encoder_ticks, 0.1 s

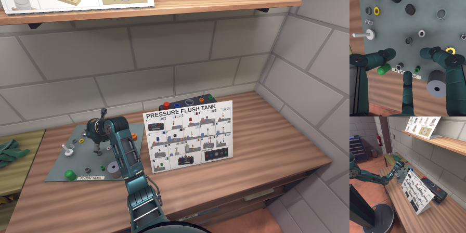R joints -27 32 96 35 -72 149, 540 345 144, 18 38 -91, -38 -82 -42, 49, tips 0 -33 152, 29 17 153, -29 16 152. Torso joints 658. Base. Camera 112 0 726, 71 0 -70, 0 -100 0
1739,2411,3139,2450,1226,3745,49,0,-33,152,29,17,153,-29,16,152,658,0,0,2048

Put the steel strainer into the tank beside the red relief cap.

1689,2362,3150,2443,1260,3738,49,0,-33,152,28,17,153,-28,16,152,658,0,0,2048
